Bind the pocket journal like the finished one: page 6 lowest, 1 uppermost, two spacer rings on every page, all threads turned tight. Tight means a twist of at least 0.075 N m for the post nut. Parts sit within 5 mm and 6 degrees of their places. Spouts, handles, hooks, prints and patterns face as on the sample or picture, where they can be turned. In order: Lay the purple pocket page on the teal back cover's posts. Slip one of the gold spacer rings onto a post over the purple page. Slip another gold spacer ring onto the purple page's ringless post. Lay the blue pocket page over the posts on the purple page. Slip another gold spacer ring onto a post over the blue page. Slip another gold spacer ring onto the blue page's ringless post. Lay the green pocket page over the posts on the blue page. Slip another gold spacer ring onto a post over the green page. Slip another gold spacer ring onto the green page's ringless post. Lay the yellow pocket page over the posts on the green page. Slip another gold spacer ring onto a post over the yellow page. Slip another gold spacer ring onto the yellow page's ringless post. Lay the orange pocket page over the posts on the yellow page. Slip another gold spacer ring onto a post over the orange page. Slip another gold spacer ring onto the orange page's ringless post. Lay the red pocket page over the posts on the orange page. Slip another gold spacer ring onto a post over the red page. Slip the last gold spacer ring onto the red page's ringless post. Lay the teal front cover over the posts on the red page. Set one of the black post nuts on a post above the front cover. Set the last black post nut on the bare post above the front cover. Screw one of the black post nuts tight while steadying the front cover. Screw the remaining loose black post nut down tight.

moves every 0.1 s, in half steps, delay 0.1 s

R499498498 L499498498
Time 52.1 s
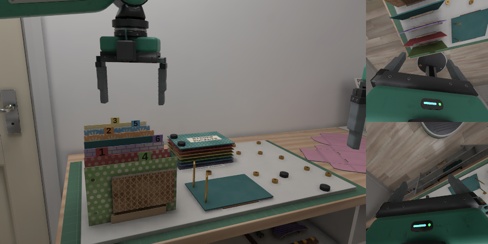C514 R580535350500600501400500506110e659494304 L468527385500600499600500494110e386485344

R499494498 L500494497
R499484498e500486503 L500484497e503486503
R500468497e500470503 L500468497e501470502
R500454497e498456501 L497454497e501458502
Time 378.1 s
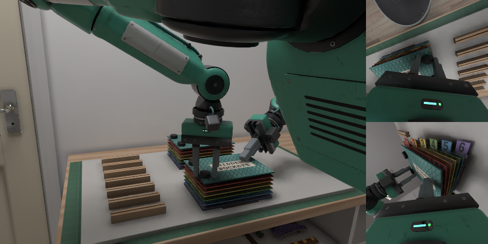C514 R536569415437550440550585519000e658541417 L509570391500600500400500507032e431467371

L502498499500390500500
L502498499502390499500
L499498498502392499500e493522492
L499500498500390500500
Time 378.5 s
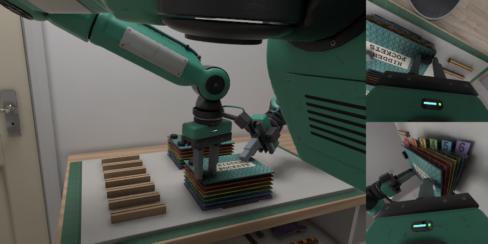C514 R536569415437550440550585519000e658541417 L509570391500600500424501435032e429472369

L502500499500390500500
L502500499500390500500e492524494
L500498497502392499500
L499498498502390499500
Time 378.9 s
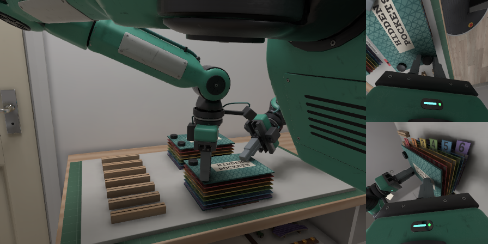C514 R536569415437550440550585518000e658541417 L509570391500600500502500400032e427478368

L500500497499390498500e493522492
L502500499499390498500
L502498499500392500500
L499498498500390500500
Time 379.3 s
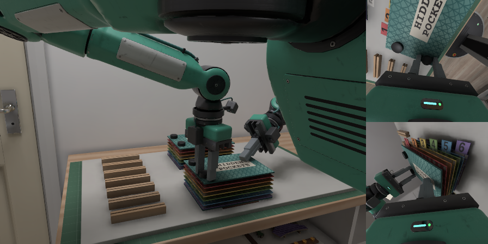C514 R536569415437550440550585518000e658541417 L509570391500600500572500431032e425483366

L499500498502392499500e495522491
L499500498502392499500
L502498499500390500500
L500500497500390500500
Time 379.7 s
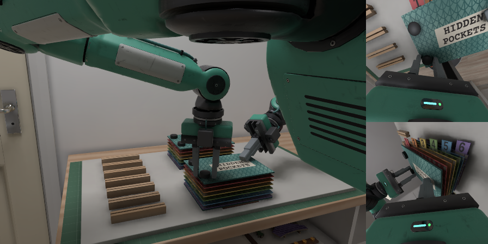C514 R536569415437550440550585519000e658541417 L509570391500600500600500501032e424488364

L502500499502390499500e494526490
L500498497502392499500
L500498497500390500500e495524491
L502500499499390498500
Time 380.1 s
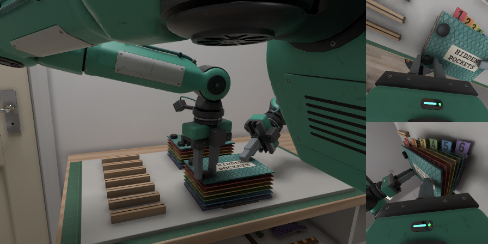C514 R536569415437550440550585519000e658541417 L509570391500600500569500572032e423494362

L500500500502392499500e498522491
L499500498502400499500
L500498497502416499500
L500498497500444500500
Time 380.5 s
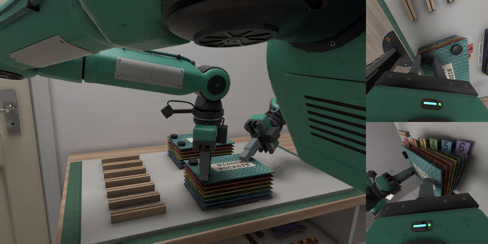C514 R536569415437550440550585519000e658541417 L509570391500600500513500599032e423498360

L502498499500474500500
hold
L502500499500500500500
L499500498500500500497
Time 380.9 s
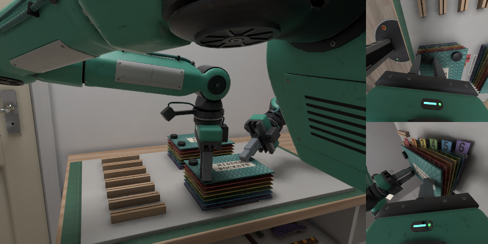C514 R536569415437550440550585519000e658541417 L509570391500600500495500600032e423500359

hold
hold
L502498499500500500497
hold
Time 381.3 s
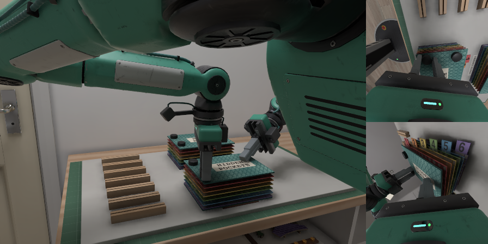C514 R536569415437550440550585519000e658541417 L509570391500600500495500600026e423500359

L502498499500500500497
hold
hold
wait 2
L500498500500526500500
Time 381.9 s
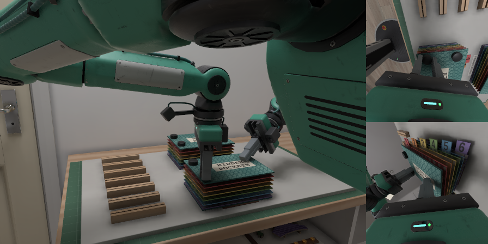C514 R536569415437550440550584519000e658541417 L509570391500600500495500600025e423500359

L500498500500556500500e501482507
L500498500501582502500
L500498500501598502500e502470511
L502498499500608500500
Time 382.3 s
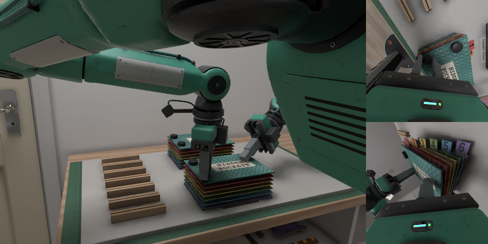C514 R536569415437550440550584519000e658541417 L509570391500600500546500589025e423496361

L502498499500608500500
L502498499500610500500e504474510
L502498499501610502500
L502498499501610502500
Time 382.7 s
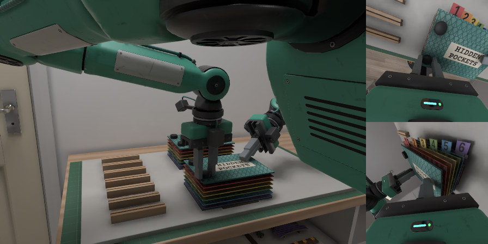C514 R536569415437550440550584519000e658541417 L508570391500600500592500540025e423492362

L502498499500610500500e506472510
L502498499498608501500
L502498499501608502500
L502498499501608502500
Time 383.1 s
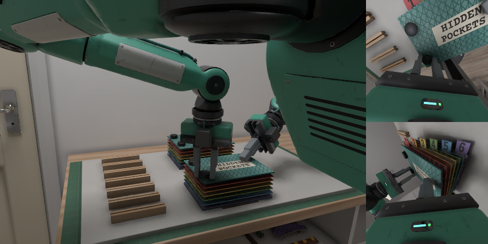C514 R536569415437550440550584519000e658541417 L508571391500600500589500455025e425485365

L502498499500610500500e508472512
L502498499498610501500
L503498500501610502500
L502498499501608502500
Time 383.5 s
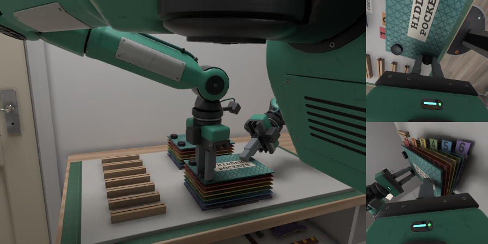C514 R536569415437550440550584519000e658541417 L508571391500600500531500405025e426480367

L502498499500610500500e512476511
L502498499500610500500
L502498499501610502500e513472512
L502498499501608502500
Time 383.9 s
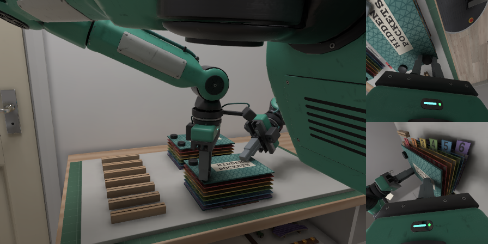C514 R536569415437550440550584519000e658542417 L508571391501600500464500407025e427476368

L502498499501608502500
L502498499500610500500
L502498499500610500500e515474511
L502498499500608500500
